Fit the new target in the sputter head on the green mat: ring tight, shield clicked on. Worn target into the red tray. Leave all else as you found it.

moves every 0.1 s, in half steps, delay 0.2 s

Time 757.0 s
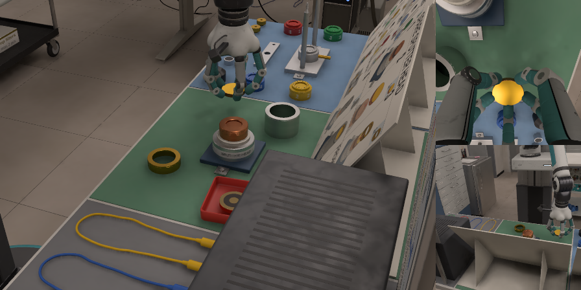C535 R505647519500600500473500596044t500470646i528491646m518524646r482525646l471491646e437507511

R497478400500490500500m490489494
R495488398500490500500
R495496406500488500500
R496504422498484500500
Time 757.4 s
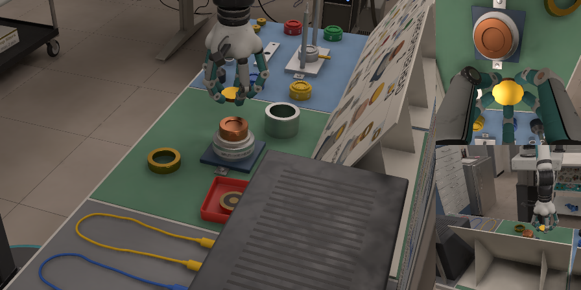C535 R505642498500600500465500594044t500470646i528491646m518524646r482525646l471491646e435504500

R497504448498486500500
R499500476
R498498494
hold
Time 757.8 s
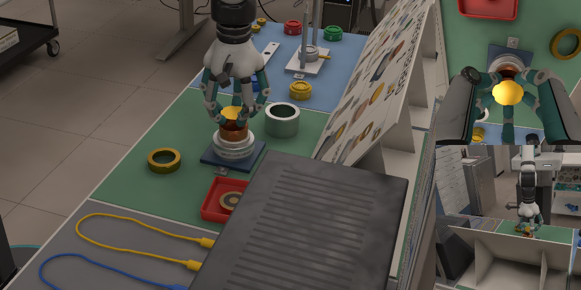C535 R505642484500600500456500590044t500470646i528491646m518524646r482525646l471491646e435506494

hold
R496500498500494500500
R496504498500488500500
R496506498500486500500
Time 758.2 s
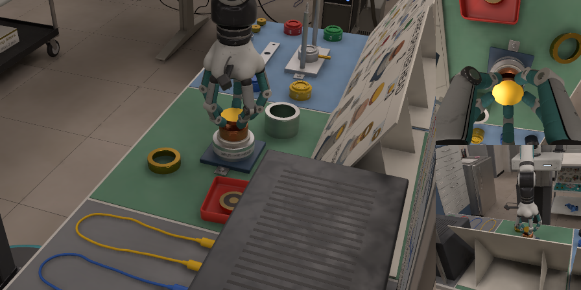C535 R505643483500600500455500589044t500470646i528491646m518524646r482525646l471491646e435506494

R498506498500486500500
R498506498500486500500
R498504498500486500500
R498502498500486500500
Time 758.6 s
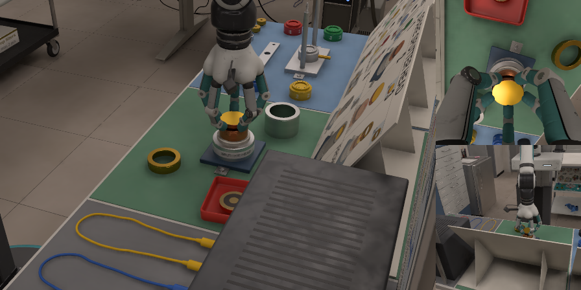C535 R505645483500600500446500584044t500470646i528491646m518524646r482525646l471491646e436507494

R498502498500488500500
R498500500500492498500
hold
hold
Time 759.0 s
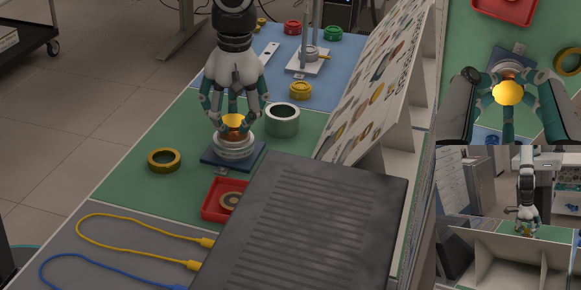C535 R505645483500600500439500579044t500470646i528491646m518524646r482525646l471490646e437507494

hold
Rt500505498i494502498m495494497r505493497l507503497
R496498498t500501500i499500500m500499500r500499500l501500500
Rt500499500i501500500m500501500r500501500l499500500
Rm500501500r500501500
Rt500499500i501500500m500501500r500501500l499500500
R496494498500498500500m501501500
R492476498500492500500t500495500i505498500m503504500r497504500l496499500
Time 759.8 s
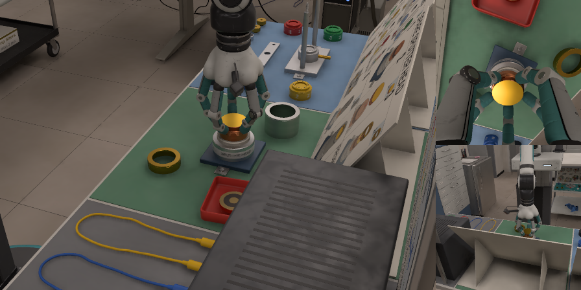C535 R505645483500600500439500579048t500468647i530491646m519526647r480527647l469490647e436507494

R482458495500486500500t500491500i508497500m505507500r495507500l491497500
R451462486500486500500t500489500i511496500m506508500r494508500l488496500
R419482478500488500500m505506500l493498500
R405502475500488500500
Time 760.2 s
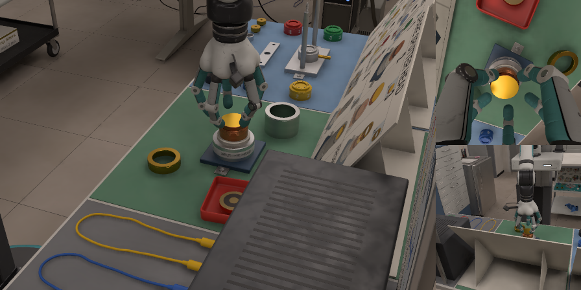C535 R500639482500600500433500574064t500460647i537488646m523532647r476533647l461487647e432501494

R405518477500488500500
R411536478500490502500
R421548482500490502500
R441554485500486500500
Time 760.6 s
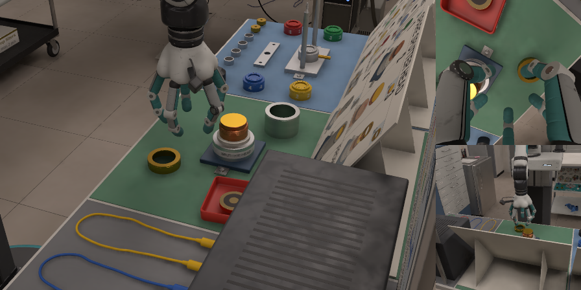C535 R481643477500600500427500568072t500456647i541486647m526535647r474536647l458486647e426495491

R463550490500486500500
R482530495500492500500
R494508498500496500500
hold
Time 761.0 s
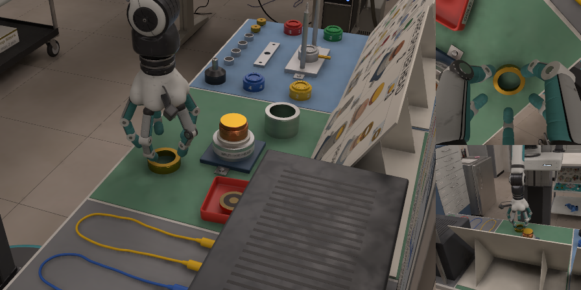C535 R472653475500600500421500562072t500456647i542486647m526535647r474536647l458486647e428499488

hold
R498518500t500501500l501500500
R498538500
R498542500
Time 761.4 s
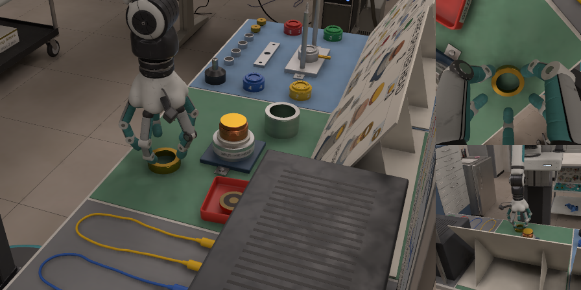C535 R472654475500600500421500561072t500456647i542486647m526535647r474536647l458486647e429500487

R498530500
R498516500
hold
hold
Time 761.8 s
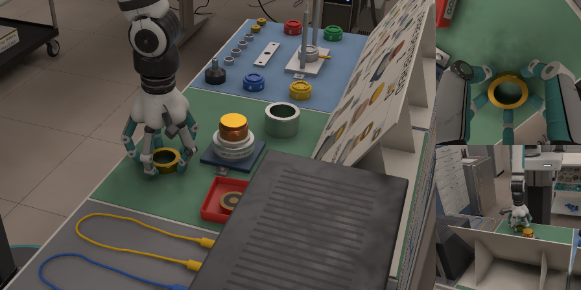C535 R472662475500600500421500561071t500457647i542486647m526535647r474536647l459487647e433505486

hold
Rt500504500i497501500m498497500r503497500l504501500
Rt500505500i494502500m497496500r503495500l505502500
Rt500505500m497496500r503495500l505502500
Rt500505500i495502500m497496500r503495500l505502500
Rt500505500i495502500m497496500r504495500l505502500
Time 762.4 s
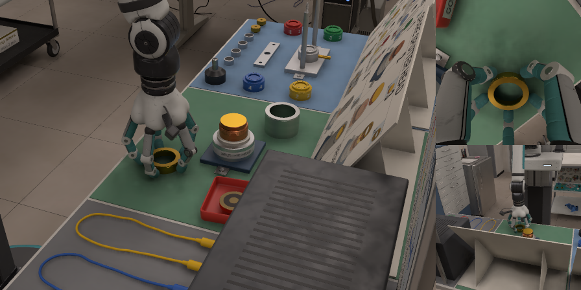C535 R472662476500600500421500561064t500461647i538487647m524532647r476532647l462488647e433505486

Rt500502499i499501499m499499499r502498499l502500499
Rt500507497i490503496m494492496r506492496l510503496
Rt500514495i482506493m489485493r511485492l518505493
Rt500517493i477507490m486481490r514481489l523507490
Rm487482491r514481490
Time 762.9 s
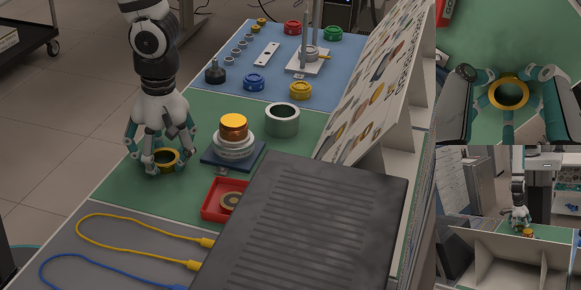C535 R472662476500600500421500561057t500464646i535489646m522529646r479529646l466489646e433505486

R498486500500498500500
R500468500500496500500r513482491l521506491
R510444501500492500500
R526420505500488500500
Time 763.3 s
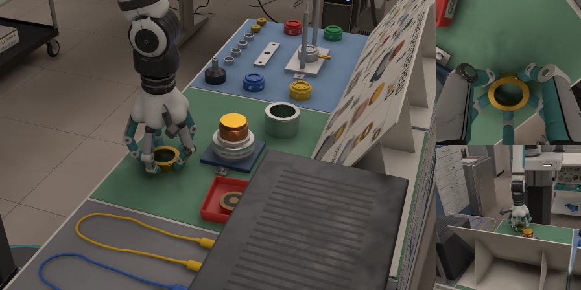C535 R472659476500600500420500560056t500464646i535489646m521529646r479529646l466489646e432503487

R549414512500486500500
R571426516500484500500
R587448522502484500500
R597468523502482500500
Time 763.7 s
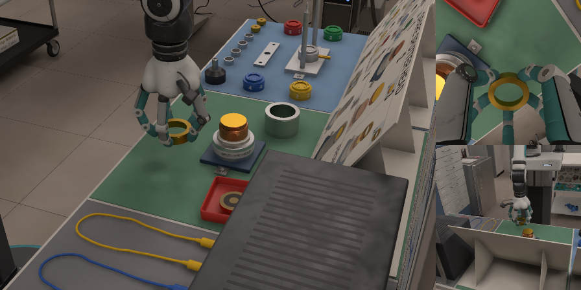C535 R482643478500600499414500552056t500464646i535489646m521529646r479529646l466489646e426496491

R593486521500484500500
R577502518500486500500
R551508513500490498500
R520504505
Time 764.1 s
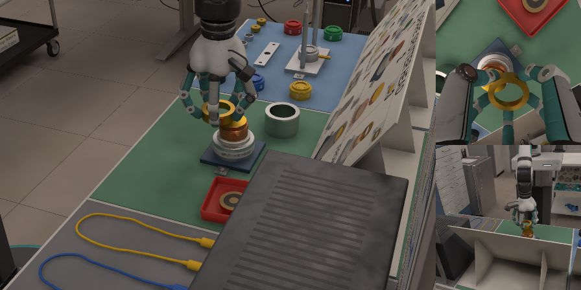C535 R502640483499600500409499541056t500464646i535489646m521529646r479529646l466489646e433503494

hold
hold
hold
R500504500
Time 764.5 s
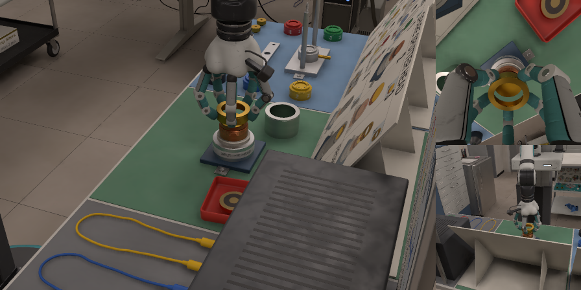C535 R505640484500600500408500539056t500464646i535489646m521529646r479529646l466489646e434504495

R500510500
R498514500
R496512498
R496510498
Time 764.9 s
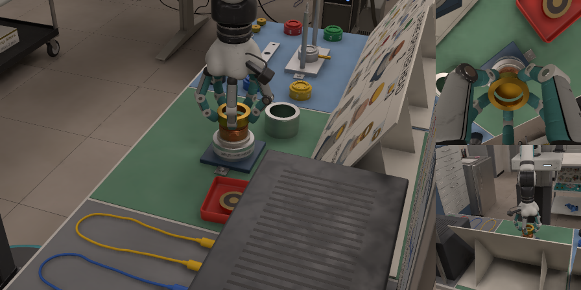C535 R505643484500600500408500539056t500464646i535489646m521529646r479529646l466489646e435506495

R498508498
R498506498
R498504498500504500500
R496500500500524500500
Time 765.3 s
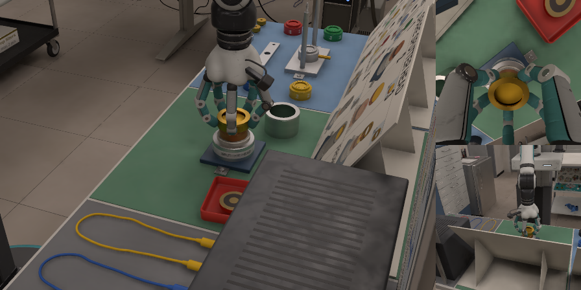C535 R505645484500600500408500539056t500464646i535489646m521529646r479528646l466489646e436507494

R496500500500550500500
R498500500502578500500
R498500500502596500500
R498500498500604500500
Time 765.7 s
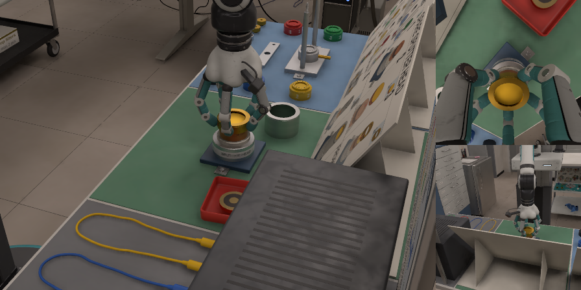C535 R505645484500600500427500568056t500464646i535489646m522529646r479529646l466490646e436507494

R498500500500606500500
R496500500500606500500i478506491l522505491
R496500498502606500500
R496500498502606500500r514483492
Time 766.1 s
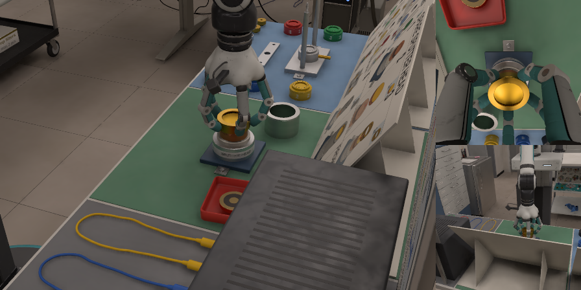C535 R505645483500600500495500600056t500464646i535489646m522529646r479528646l466489646e437507494

R496500498500608500500
R496500500500608500500
R496500500500606500500
R496500500500606500500
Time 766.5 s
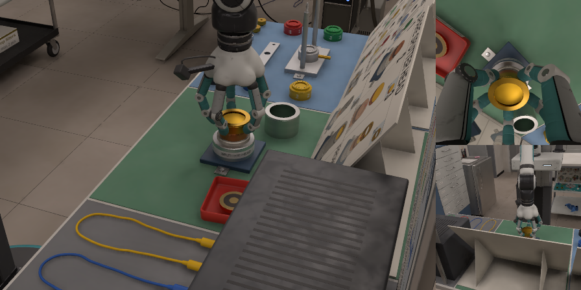C535 R505645483500600500567500574056t500464646i534488646m521529646r479529646l466489646e437507494

R496500500500606500500
R496500500502606498500
R496500500500606498500
R496500500500606500500
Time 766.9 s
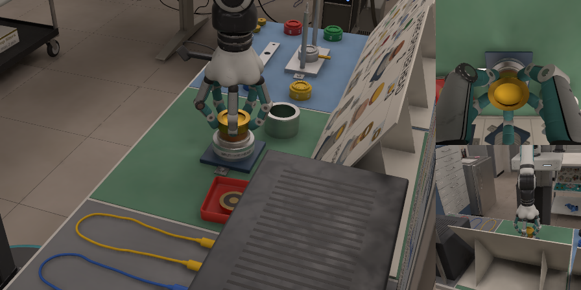C535 R505645483500600500600500506056t500464646i534488646m521529646r479529646l466489646e437507494

R496500500500606500500
R496500500500606500500
R496500500500606500500
R496500500500608498500m488482492r513482491l522504491
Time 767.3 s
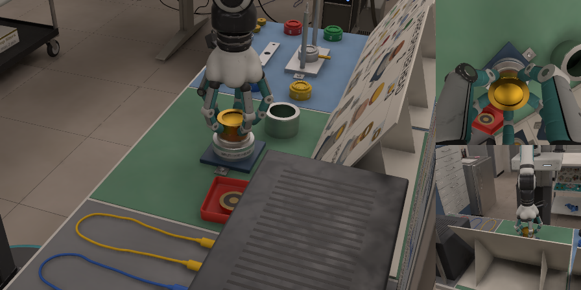C535 R505645483500600500575500434056t500464646i534489646m521529646r479529646l466489646e437507494

R496500500500608498500
R498500500500606500500
R498500500502606500500
R498500500500606500500
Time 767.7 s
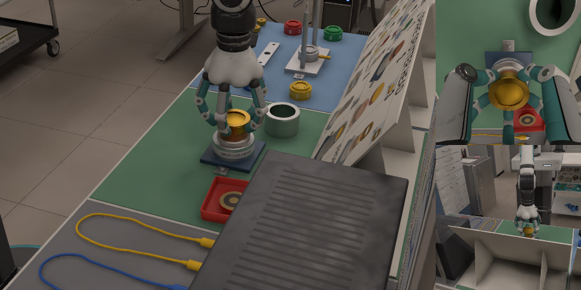C535 R505645483500600500506500400056t500464646i534489646m522529646r479529646l466489646e437507494

R498500500500606500500
R498500500500606500500
R496500500500606498500
R496500500500606500500
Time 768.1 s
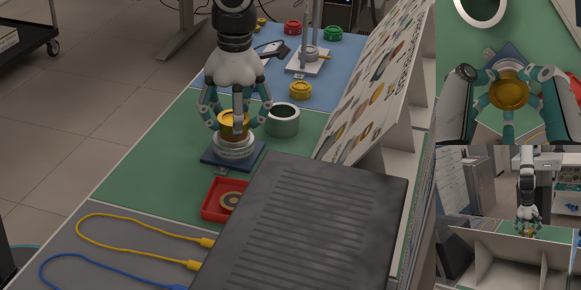C535 R505645484500600500434500425056t500464646i535489646m522529646r479529646l466489646e437508494

R498500500500594500500
R498500500500576500500
R496500500500546500500
R496500500500518500500
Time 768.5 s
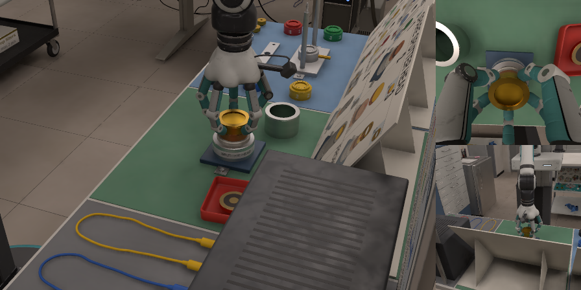C535 R505646484500600500401500483056t500464646i535488646m522529646r480529646l467489646e437507494

R496500500500504500500
hold
Rt500514495i480506492m488484493r511483492l519504492
R498498498500502500500t500507498i491503497m494493497r505492497l509502497
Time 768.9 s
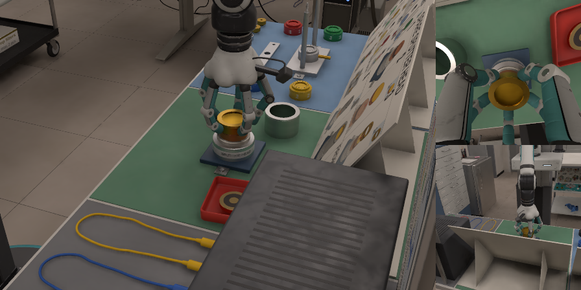C535 R505646484500600500400500492056t500464646i535488646m522529646r480529646l467489646e437507494

R498496498500504500500t500499500i500500501m500500501r500500501l500500501
Ri501500500m501500500r500501500l499500500
Rm501500500
Rt500500499i500500499m500500499r500500499l500500499
Rt500499500i501500500m501501500r499501500l499499500
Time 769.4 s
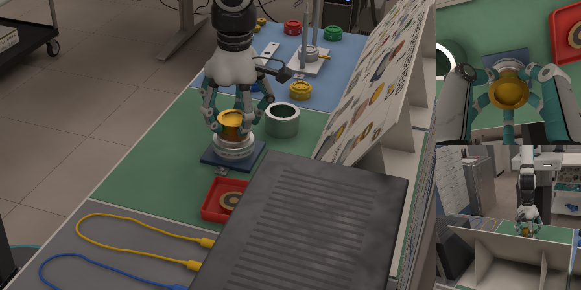C535 R505645484500600500400500494060t500462646i537488646m524530647r478530647l464489646e437507494

R498496498500484500500t500497500i503499500m502503500r498502500l497499500
R498496498500460500500r498502500
R498498498502432500500i501499500m500501500r498502500
R496498498502410500500m500501500r499502500l498499500
R496498498500400500500t500499500i501500500
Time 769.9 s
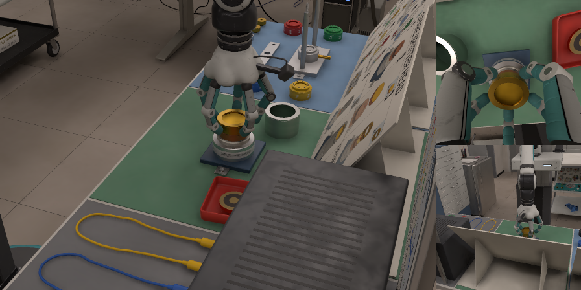C535 R505645484500600500403500474065t500459646i539487646m525533646r477532647l462488646e437507494

R498498500500396500500r499501500
R498498500500394500500
R498498498500394500500
R498498498500396500500
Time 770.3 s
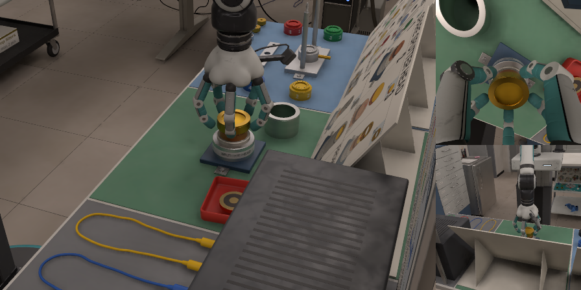C535 R505645484499600500446500416067t500458646i540487646m525533646r476534647l460487646e437507494

R498498498502396500500
R498498500502394500500
R496498498500394500500
R496498498500396500500
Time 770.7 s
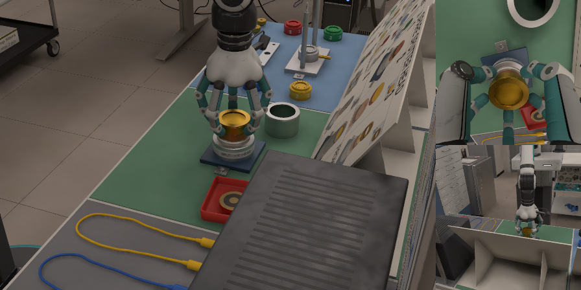C535 R505645484500600500521500402068t500458646i540487646m525533646r475534647l460487646e437507494

R498498500500396500500
R498498500500396500500m500501500
R498498498500394500500
R498498498500394500500
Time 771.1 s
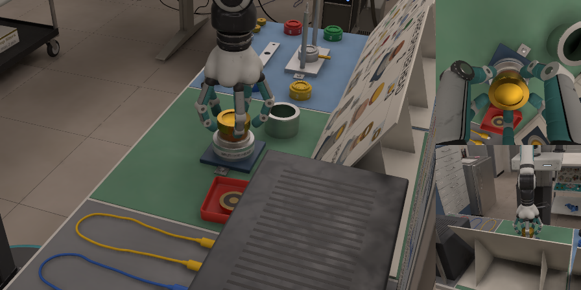C535 R505645484500600500583500444068t500458646i540487646m525533646r475534647l460487646e436507494

R498498498500396500500
R498498500500396500500
R498498500500394500500
R498498498500394500500
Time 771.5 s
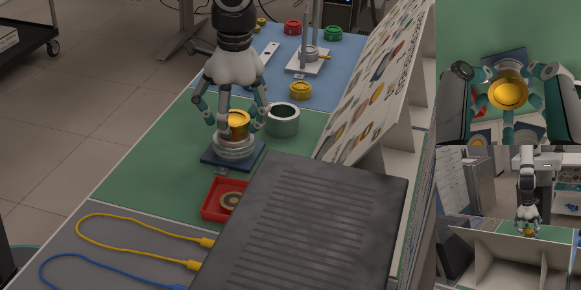C535 R505645484500600500598500518068t500458646i540487646m525534647r475534647l460487646e436507494

R496498498500396500500
R496498498500396500500
R498498500500394500500
R498498498500394500500
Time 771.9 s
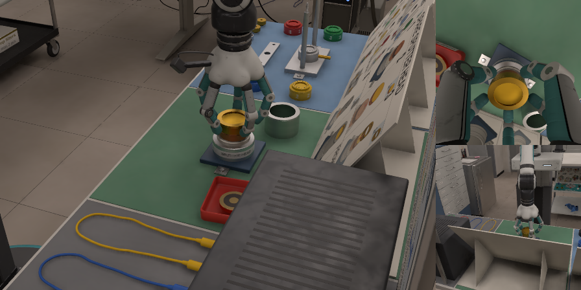C535 R505645484500600500557500582068t500458646i540487646m525534647r475534647l460487646e436507494

R498498498500396500500
R498498498500410500500
R498498500500428500500
R496498500500456500500
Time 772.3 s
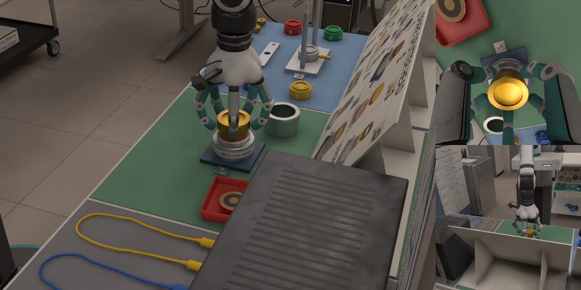C535 R505645483500600500485500599068t500458646i540487646m525534647r475534647l460487646e436507494

R496498498500482500500
R498498498
hold
Rr501499500
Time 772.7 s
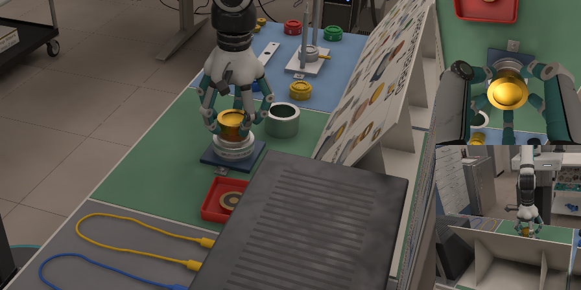C535 R505645484500600500458500591068t500458646i540487646m525534647r475534647l460487646e437507494

R498498500500498500500t500503500i497501500m498497500r503496500l503501500
R498498498500496500500t500504500i496501500m497496500l504501500
Rt500504500i496501500r503496500l504501500
R496498498t500504500i496501500m497496500r503496500l504501500
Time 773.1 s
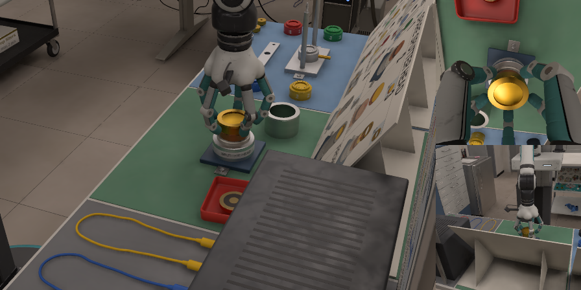C535 R505645484500600500457500590062t500461646i538488646m523532647r477531647l462488646e437507494

Rt500504500i496502500m497496500r500499500l504502500
Rt500501500i498501500m499498500r502498499l502501500
R498498500500516500500t500507497i490503496m494491496r508490495l511504496
R498498500500540500500t500513495i482506493m488484492r513483492l519506492
R498498498500568498500t500517494i478508491m486481490r514480490l522507490
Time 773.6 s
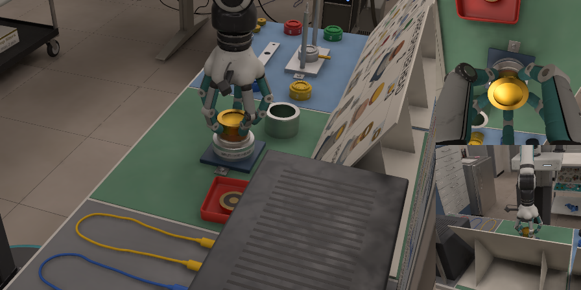C535 R505645483500600500458500591059t500462647i536488647m522530647r478530647l464488647e437507494

R496496498500590498500t500516494m486482491
R496496498500602500500m486483491
R498496498502604500500i480507491
R496496498500604500500
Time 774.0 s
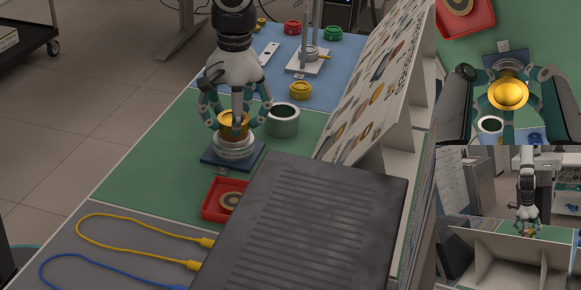C535 R505645484500600500511500599056t500464646i534489646m521529646r479529646l466489646e437507494

R496496498500606500500
R496496500500606498500
R496496500500606498500
R496496500500604500500
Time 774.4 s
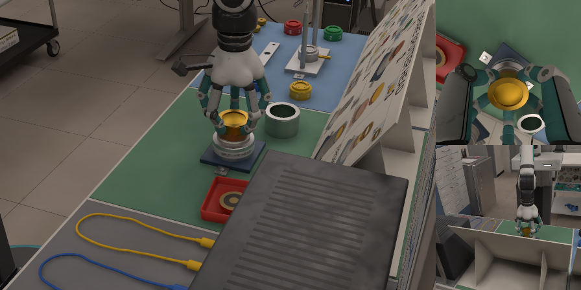C535 R505645483500600500577500564056t500464646i534489646m521529646r479529646l466489646e436507494

R496496500500604500500
R496496500500606500500
R496496500500606500500
R496496500500606500500
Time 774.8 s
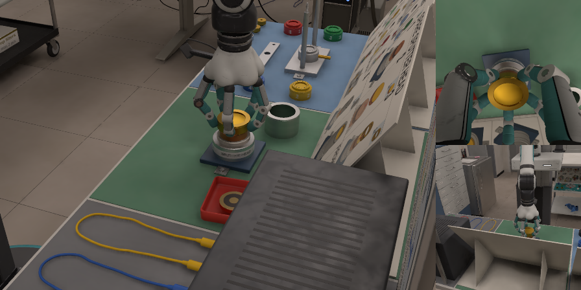C535 R505646483500600500600500492056t500464646i534489646m521529646r479529646l466489646e437507494

R496496500500604500500
R496496500500604500500
R496496500500606500500m488481491r512480490l522505491
R496496500500606500500
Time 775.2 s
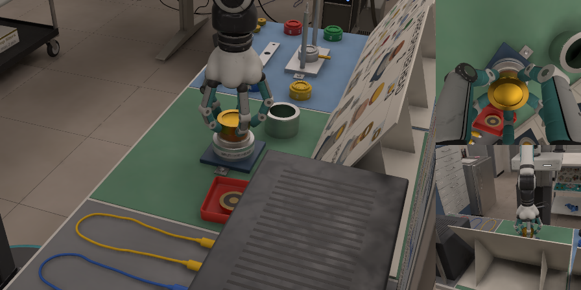C535 R505646483500600500566500424056t500464646i534489646m521529646r479529646l466489646e437507494

R496496500500606500500
R496496500500606500500
R496496500500604500500
R496496500500604500500
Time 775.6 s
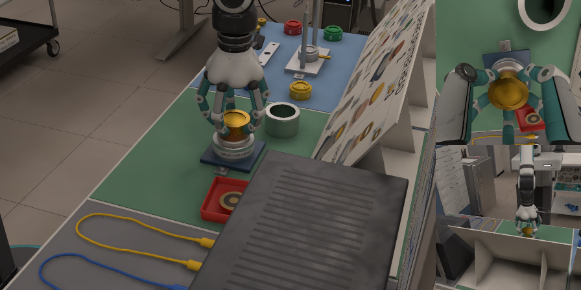C535 R505646483500600500493500400056t500464646i534489646m521529646r479529646l466489646e437508494

R498496500500606500500
R498496500500606500500
R498496500500604500500
R498496500500592500500
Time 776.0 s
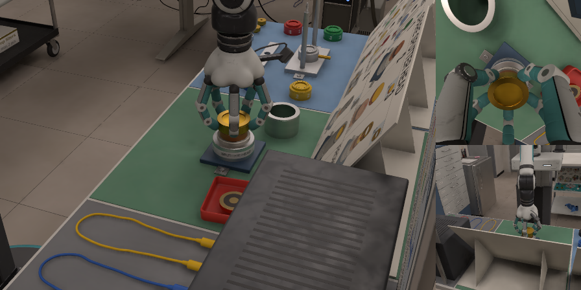C535 R505646483500600500426500433056t500464646i534489646m521529646r479529646l466489646e437508494

R498496500500572500500
R498496500500544500500
R498496500500518500500
hold
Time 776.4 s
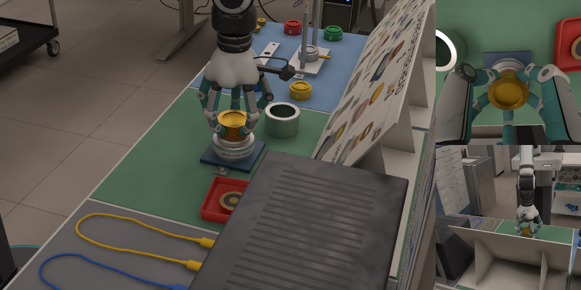C535 R505646483500600500401500488056t500464646i534489646m521529646r479529646l466489646e437508494

hold
R498496500500502500500t500510496i486504495m491488495r508487495l514504495
R498496500500504500500t500502499i497501499m498497499r502497499l504501499
R498496500500504500500t500499500i501500500m500501500r500501500l499500500
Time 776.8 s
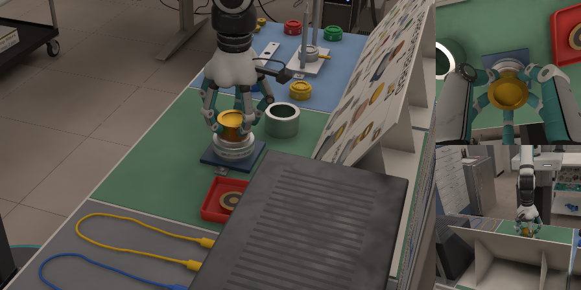C535 R505646483500600500400500492056t500464646i534489646m521529646r479529646l466489646e437508494

Rr499500500
Rm500500499r499500500
R498498498500496500500t500499500i500500499m500500499r499500500l499499500
R496498498500476500500t500497500i502499500m501502500r498502500l497498500
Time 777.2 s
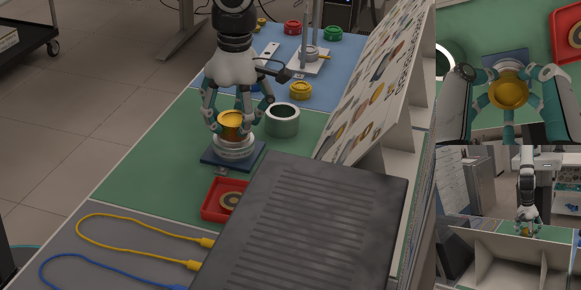C535 R505646484500600500400500494060t500462646i537488646m523531647r478531647l464489646e437508494

R496498500500452500500t500497500i503499500
R498498500500426500500i502499500l498499500
R498498498500406500500m501502500r499502500l499500500
R498498498502396500500i501500500l499500500
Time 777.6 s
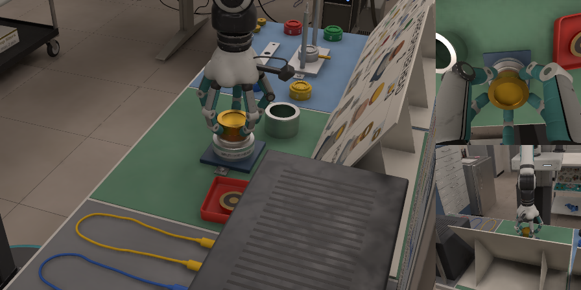C535 R505645484500600500405499470064t500459646i539487646m523532646r477532647l462487646e437508494

R496498498502394500500r499501500
R496498498500396500500t500499500l499500500
R498498498500396500500
R498498500500396500500
